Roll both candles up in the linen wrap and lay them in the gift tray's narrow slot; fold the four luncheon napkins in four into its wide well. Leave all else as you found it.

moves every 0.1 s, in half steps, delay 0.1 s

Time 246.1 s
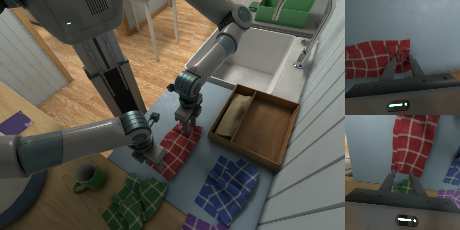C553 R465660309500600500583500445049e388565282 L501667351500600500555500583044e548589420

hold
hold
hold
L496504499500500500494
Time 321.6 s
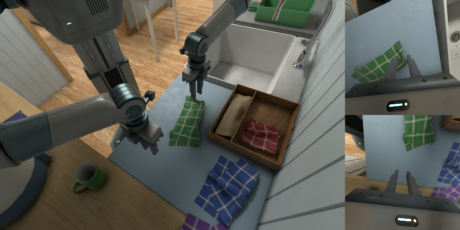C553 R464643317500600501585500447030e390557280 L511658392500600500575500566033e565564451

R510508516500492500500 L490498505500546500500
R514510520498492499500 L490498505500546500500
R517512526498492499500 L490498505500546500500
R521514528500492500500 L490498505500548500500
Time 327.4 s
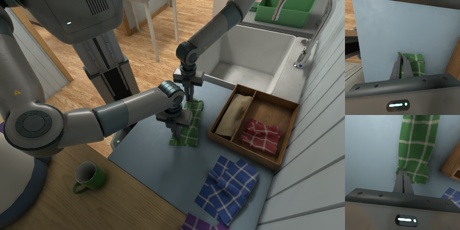C553 R486667343500600500594500466002e418574299 L502668393500600500595500468002e564567441

L499502502500500500505
R497500500501502498497 L499502502500500500495
R497500500500500500497
hold
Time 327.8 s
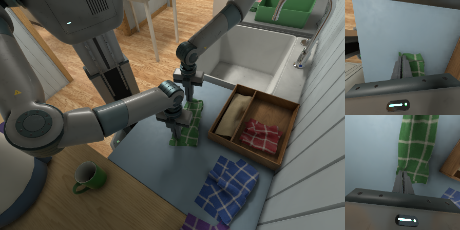C553 R486667343500600500594500466002e418574299 L503668393500600500595500468002e564566441

R497502500500500500500
hold
R497500500500500500504
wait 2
L499500502
R497492500 L499492502
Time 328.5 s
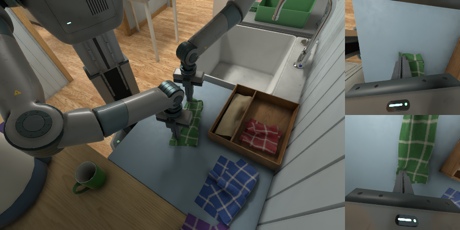C553 R486667343500600500594500466002e418574299 L503668393500600500595500468002e564566441

R494482500 L499482502
R493464502 L497464500
R490454502 L496452502
R492462501 L496460502
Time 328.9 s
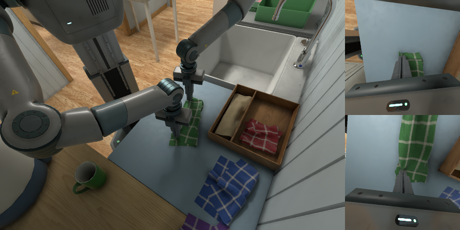C553 R486663343500600500594500466002e417572298 L503663393500600500595500468002e565564442

R494478500
hold
hold
hold
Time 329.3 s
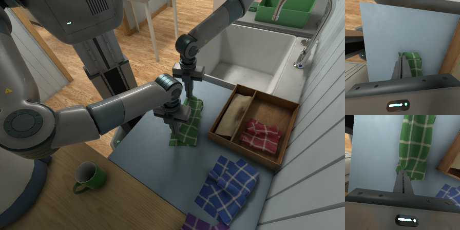C553 R485661343500600500594500466002e417570297 L503661394500600500595500468002e565563442

hold
hold
hold
R494498500 L496498499
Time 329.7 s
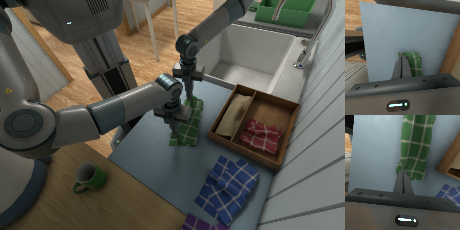C553 R485660343500600500594500466002e417570297 L502661394500600500595500468002e565563442

hold
L496498499
hold
hold
R482478484498504499500 L492478482500504500500
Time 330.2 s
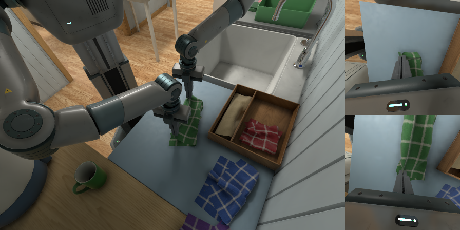C553 R485660343500600500594500466002e417570297 L502660393500600500595500468002e565563442

R466456468498508499500e468466464 L486456461500510500500e502478452
R453438454501510498500 L479436445500512500500e503468432
R445432450502512501500 L474430441501514498500
R443430453502512501500 L473428442501514498500
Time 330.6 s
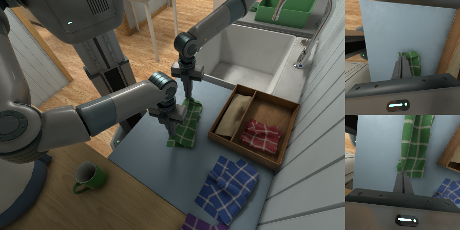C553 R480654338501600500593499462002e410564290 L500654387500600500593500463002e565559432

R443426456500512500500 L470426445500514500500
R440424456500512500500 L466424447500514500500
R436422455500514500500 L459422449500516500500
R432420457500514503500 L452420448500516500500
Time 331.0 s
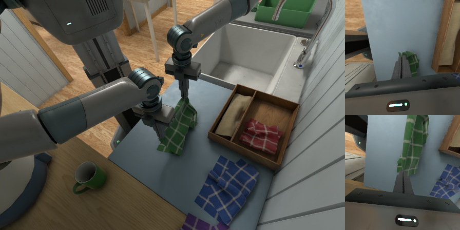C553 R470641330501600500590499456002e399556282 L496641378500600500590500456002e564554420

R427420459500516503500 L448418450500516500500
R431420464499516502500 L446420456500516500500
R431424472500516500500 L448422466500516500500e477448419
R438426481 L450426475e476454429
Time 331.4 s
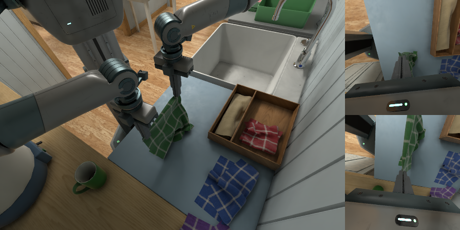C553 R459628323501600500585499447002e387548277 L487628369500600500585500448002e561547406

R440430487 L453430484e475454437
R443436493 L453434491
R445440500 L451436495
R447444507 L449438504
